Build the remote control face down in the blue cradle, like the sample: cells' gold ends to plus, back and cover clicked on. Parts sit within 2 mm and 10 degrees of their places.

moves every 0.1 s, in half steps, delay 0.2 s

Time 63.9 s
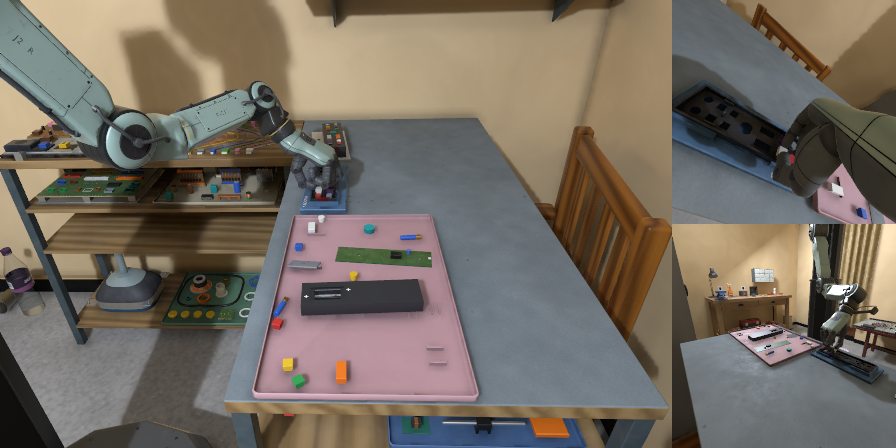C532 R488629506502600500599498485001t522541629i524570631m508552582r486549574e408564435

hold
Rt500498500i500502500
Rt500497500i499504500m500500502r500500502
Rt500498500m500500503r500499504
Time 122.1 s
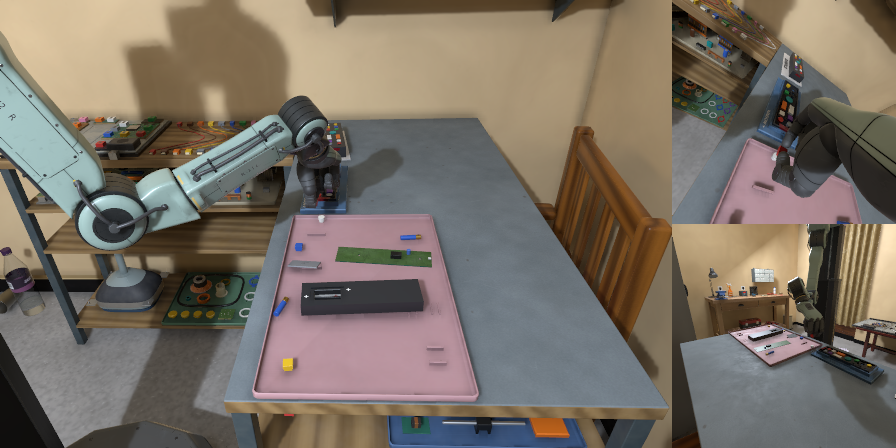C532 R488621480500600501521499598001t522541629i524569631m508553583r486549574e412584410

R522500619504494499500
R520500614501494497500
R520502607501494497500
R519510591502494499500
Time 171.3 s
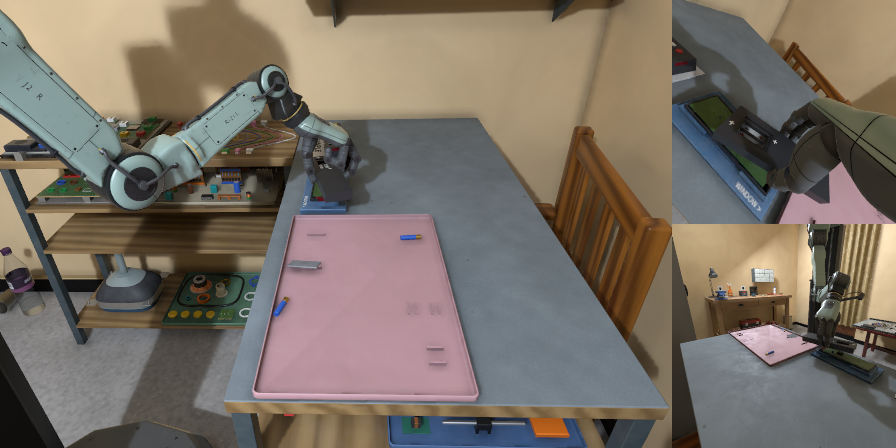C532 R495616506501600500599499517056t520517649i530592650m508592649r487552568e411578431

R494520538502516499500
R496514514
R499508503
hold
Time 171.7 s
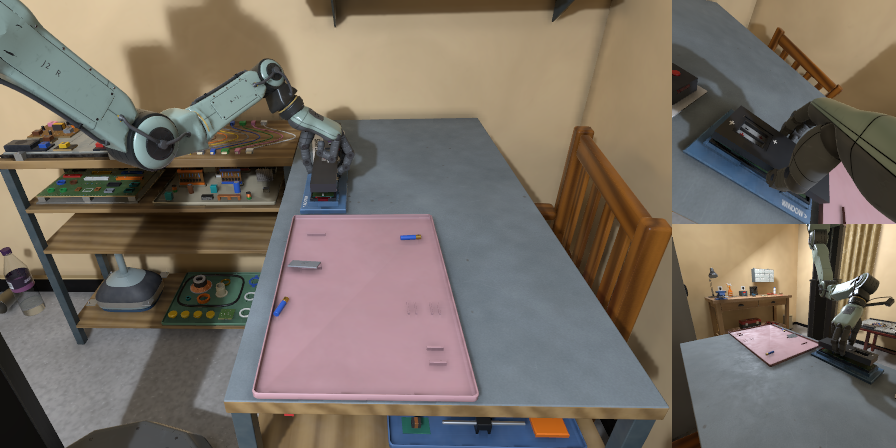C532 R493620521502600499600498496056t520517649i530592650m508592649r487552568e414569446

hold
hold
hold
R499502498
R499504498
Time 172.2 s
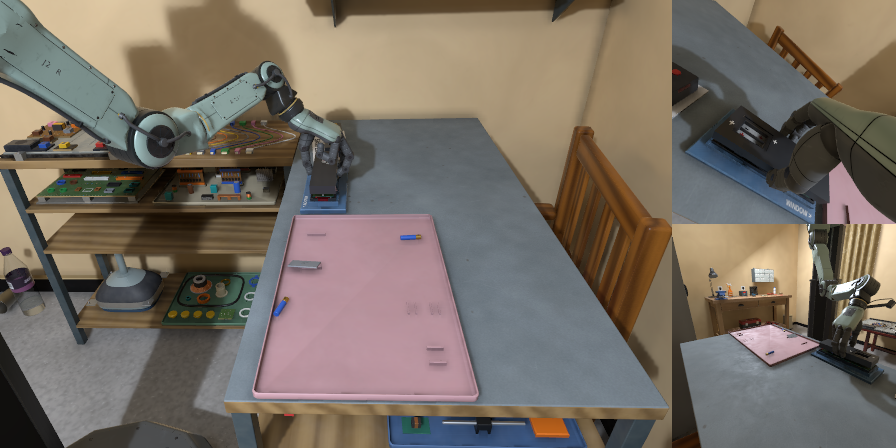C532 R492621521501600500600499495056t520517649i530592650m508592649r487552568e414568446

R500508500
R500510500
R500508500
R500506500
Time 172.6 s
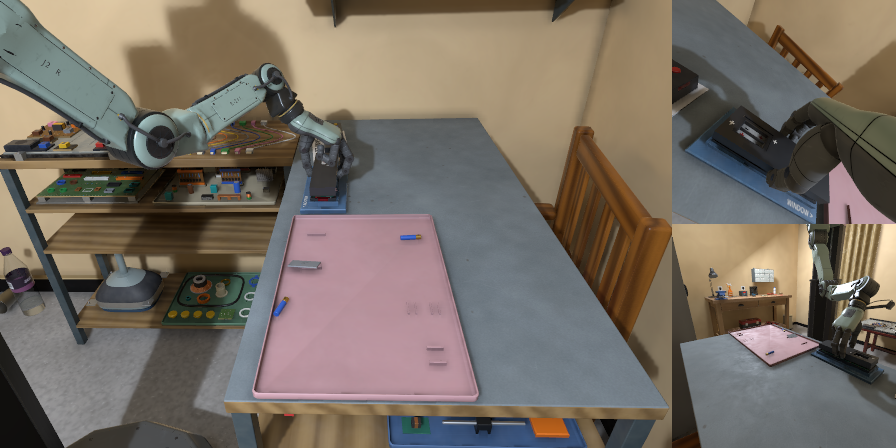C532 R492622521501600500600499495056t520517649i530592650m508592649r487552568e414569446

R500504500
hold
hold
R500502500t504546486i498475494m499477493
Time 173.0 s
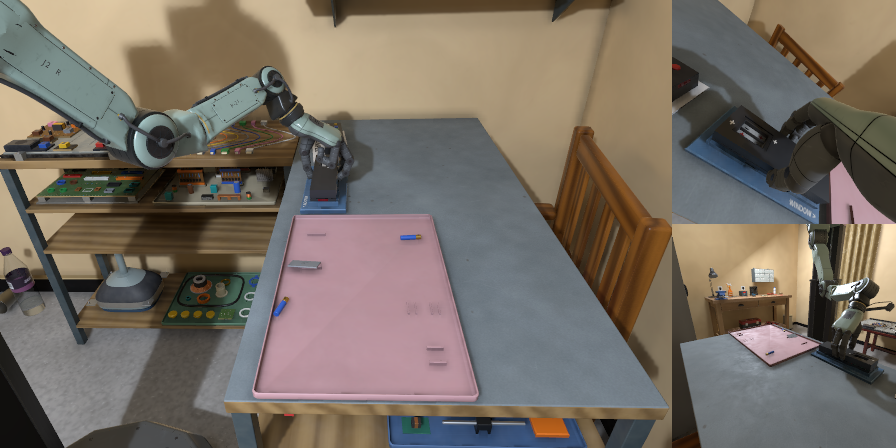C532 R492623521501600500600499495056t520517649i530592650m508592649r487552568e414569446

R500504500t504551484i498473494m499475492
R500508500t505552482i498471493m499473491
R500514500
R500518500500500500500t505552482
R500522500
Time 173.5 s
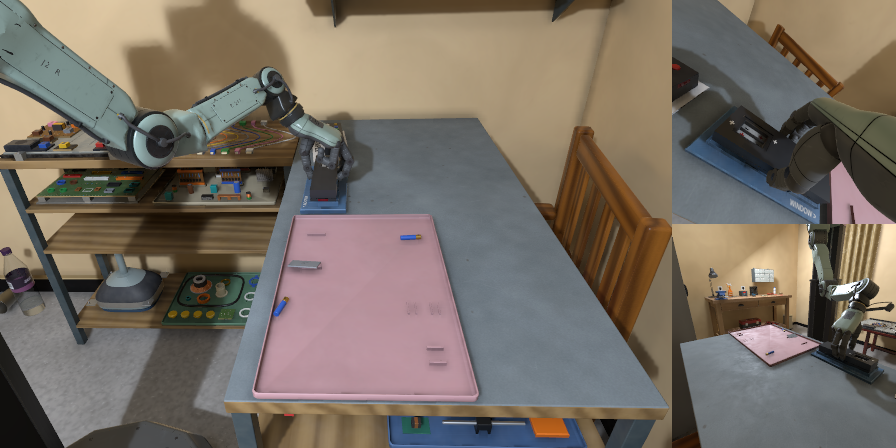C532 R492624521502600500600498495055t520518649i531592650m508592649r487552568e414568446

R500528500
R499532498
R499536498498500501500
R500538500
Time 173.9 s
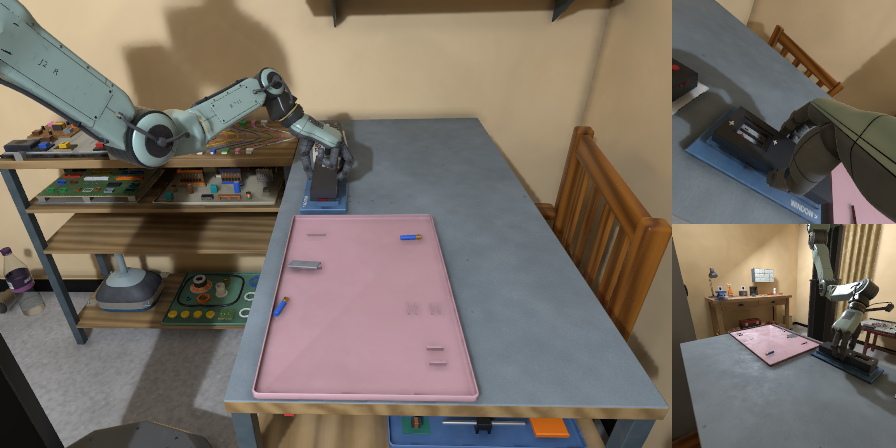C532 R493624521502600501600498495055t519517648i531591650m508591649r487552568e414568446

R500540500
R500542500
hold
R497542499
hold
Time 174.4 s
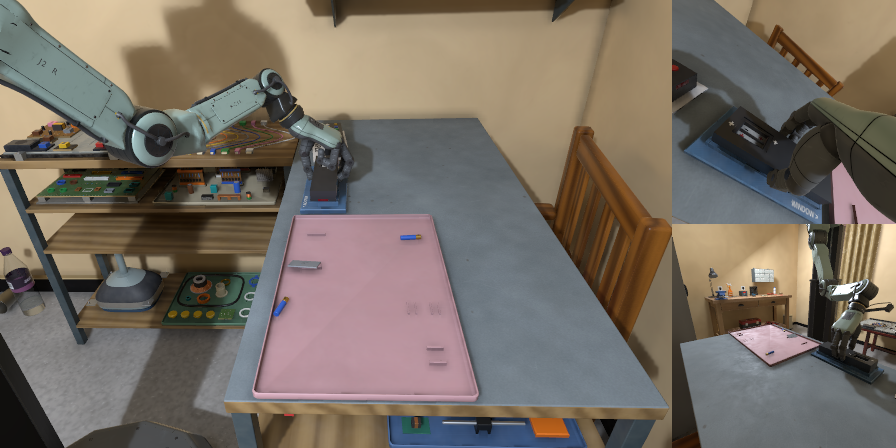C532 R493624521502600501600498494055t519517648i531590650m508591649r487552568e415568446

hold
R497534499
R497526499t504542490i498480496m499481495
R497518499t501515499i499493499m500493499
R497508499t500499500i500500501m500499500
R497504499i500501500m500500499
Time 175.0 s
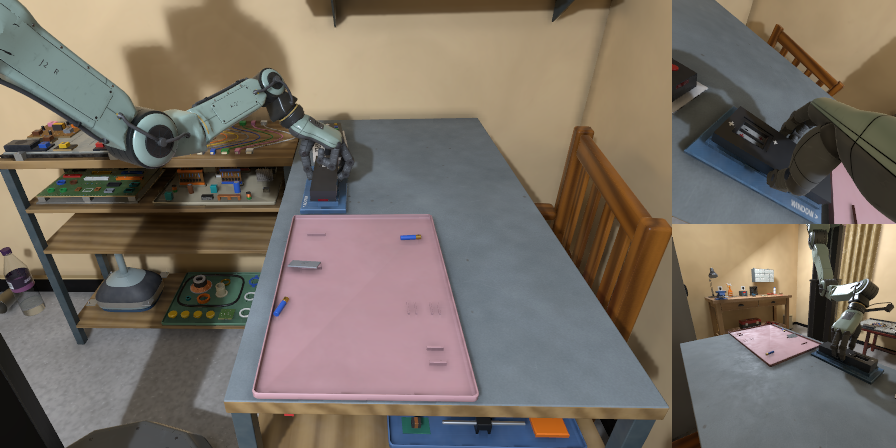C532 R493624521502600501600498494055t519517648i531591650m508591649r487552568e414568446

R497498499m500501500
R497492499t500500499i500500499
R500484500t500498500i500502500m500502500
R500472500t500494500i500506500m500506500r500499503
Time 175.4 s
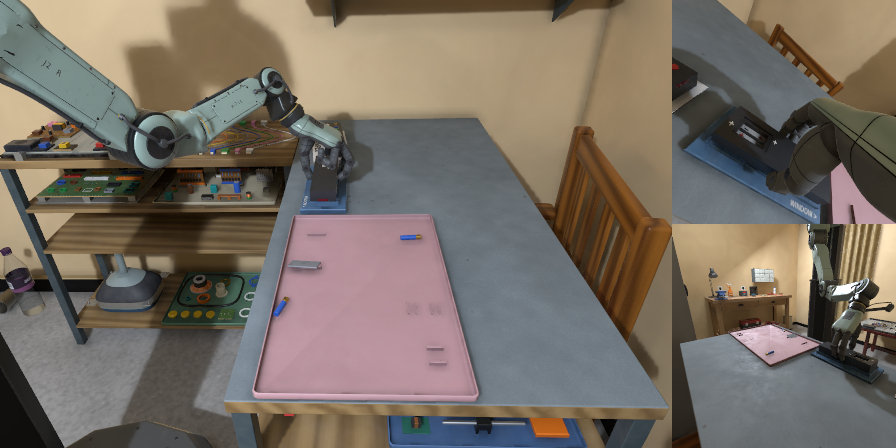C532 R493624521502600500600498495060t519514648i531593650m508593649r487552568e414569446

R500462500t500493500i500511500m500511500r500497507
R500468500t500497500i500508500m500508500r500497508
R500480500t500500501i500503500m500503500r500498507
R500492500t501502501i500499500m500499501r500500505
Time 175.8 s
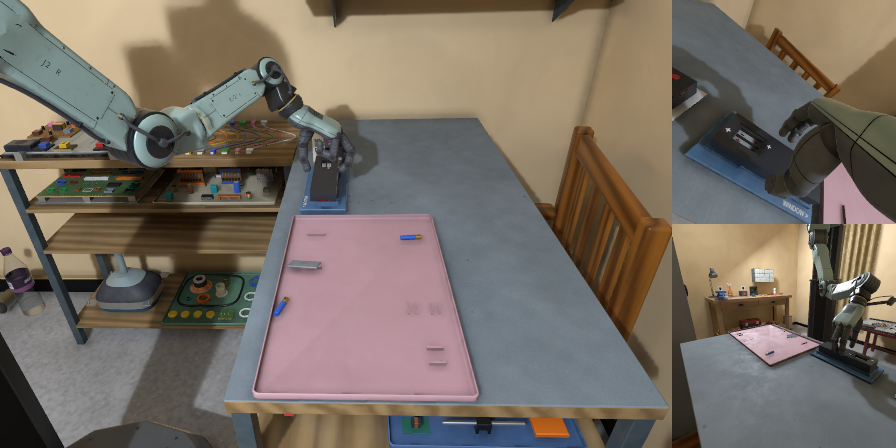C532 R492617521502600500600498495074t519508648i531601650m508602649r487549572e414569446

hold
Rr500500502
Rt500501500
hold
hold
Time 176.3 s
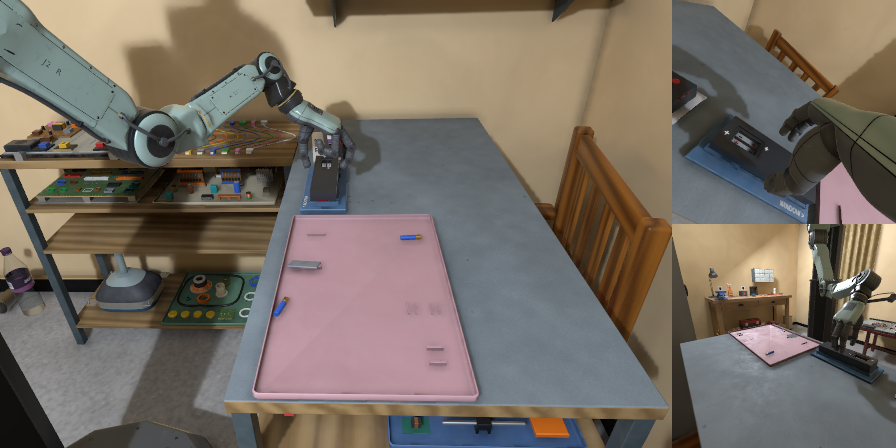C532 R492616521502600500600498495073t520510649i531602650m508602650r487548579e414568446

R500502500e499492498
Re499484498
Re499480498
Re499476498
Re499470498
